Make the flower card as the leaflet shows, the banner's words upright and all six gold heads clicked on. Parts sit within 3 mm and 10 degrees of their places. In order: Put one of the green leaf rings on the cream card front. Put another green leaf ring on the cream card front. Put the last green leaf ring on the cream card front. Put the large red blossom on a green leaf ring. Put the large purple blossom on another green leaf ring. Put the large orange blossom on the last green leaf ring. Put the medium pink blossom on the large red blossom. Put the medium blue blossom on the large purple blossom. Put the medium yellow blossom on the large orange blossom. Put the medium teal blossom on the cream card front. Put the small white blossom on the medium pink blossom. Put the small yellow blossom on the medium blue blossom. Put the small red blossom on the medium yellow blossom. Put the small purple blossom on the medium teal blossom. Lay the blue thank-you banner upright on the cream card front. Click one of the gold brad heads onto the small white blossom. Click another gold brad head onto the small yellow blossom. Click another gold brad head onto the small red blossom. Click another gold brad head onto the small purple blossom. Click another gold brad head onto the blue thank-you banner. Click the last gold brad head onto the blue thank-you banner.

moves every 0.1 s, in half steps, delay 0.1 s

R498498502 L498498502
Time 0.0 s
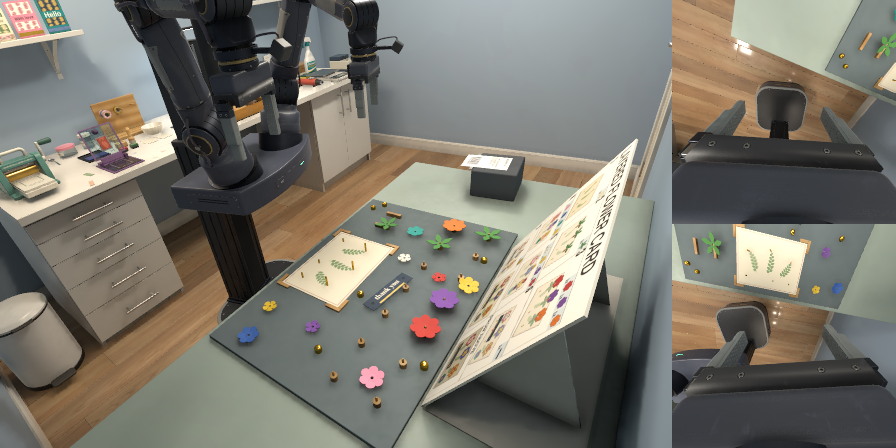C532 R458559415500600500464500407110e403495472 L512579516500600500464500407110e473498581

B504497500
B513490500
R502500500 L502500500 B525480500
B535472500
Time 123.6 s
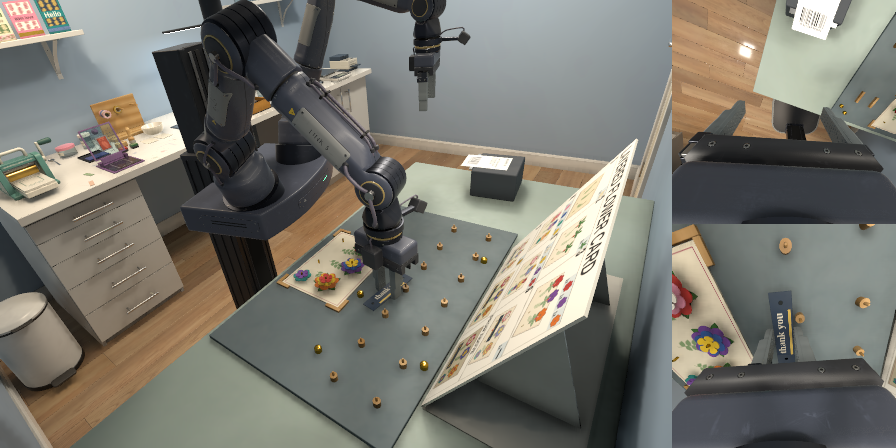C532 R509630391500600500569500428027e459516416 L551579515500600500464500407110e494497563

R497456506500516500500
R491460513500542500500
R484472521500560500500
R478478526500566500500
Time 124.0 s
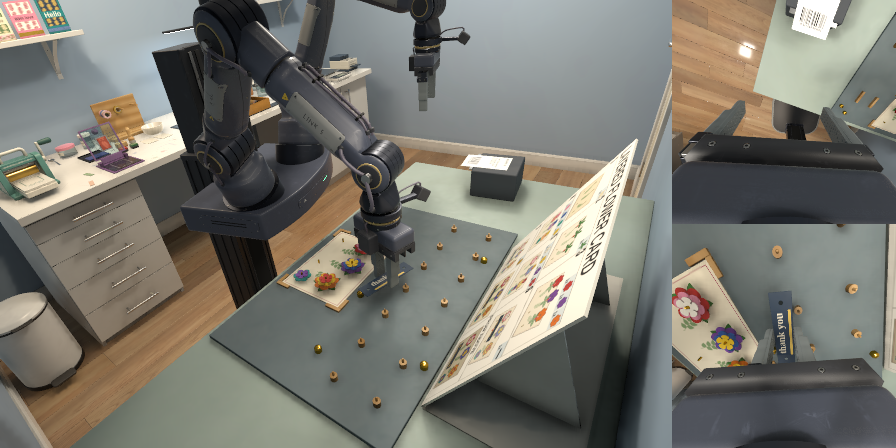C532 R508623392500600500554500416027e457512419 L551579515500600500464500407110e494497563

R475480530500570500500
R473482532500570500500
R473484534500568500500
R471488536500568500500e491478535
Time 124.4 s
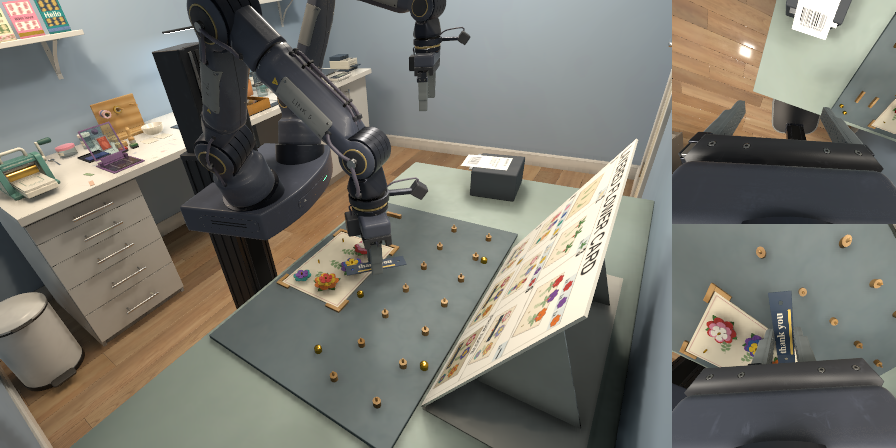C532 R503619398500600500507500400027e454507425 L551579515500600500464500407110e494497563

R473490534500568500500e493480534
R473492534500568500500e491482529
R473494536500568500500e490482527
R471494536502568500500e490484527
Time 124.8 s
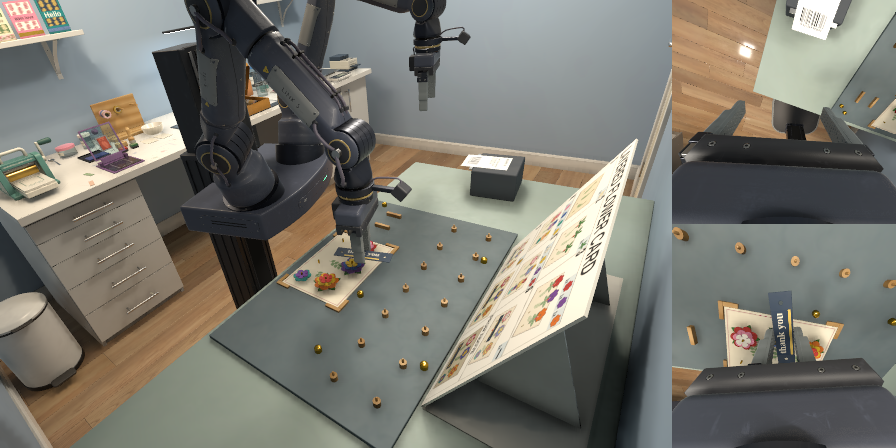C532 R498618405500600500459500409027e452502432 L551579515500600500464500407110e494497563

R471496536502568500500e490484527
R473498534500568500500
R473500536500570500500
R471500536500568500500
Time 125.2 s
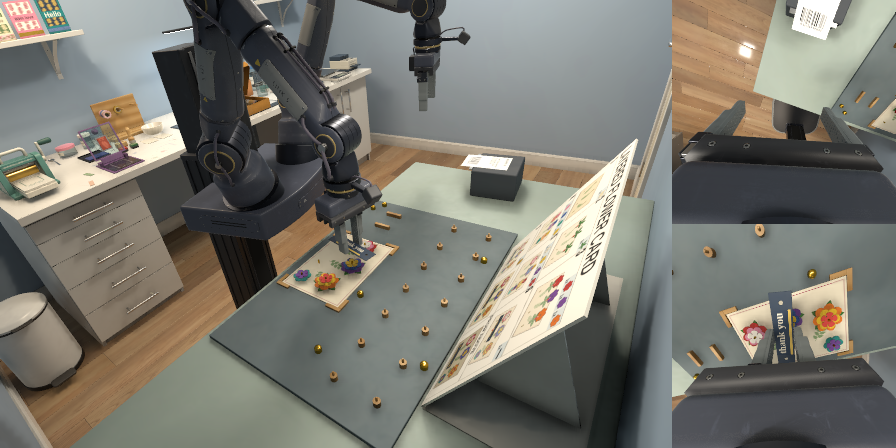C532 R492617412500600500421500439027e449499438 L551579515500600500464500407110e494497563

R471502536500568500500
R473504536500568500500
R473506536500568500500
R473508534500568500500
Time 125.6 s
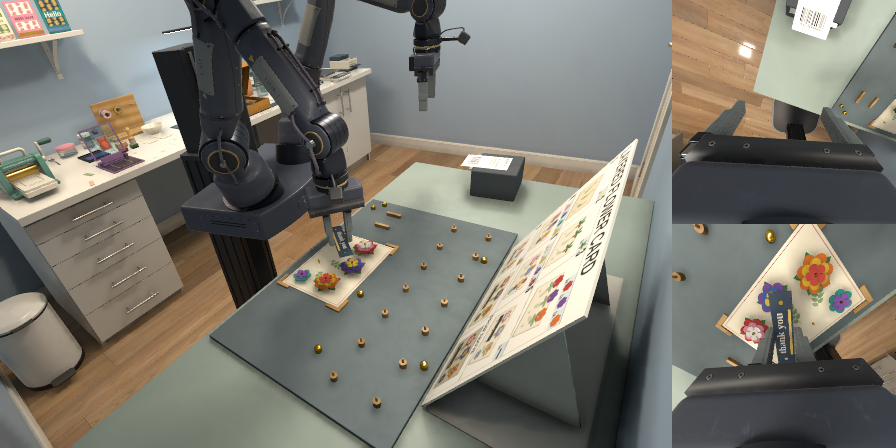C532 R487618420500600500401500484027e447496443 L551579515500600500464500407110e494497563

R473512532500570500500
R475518530500568500500
R482524522500566500500
R489530513500568500500
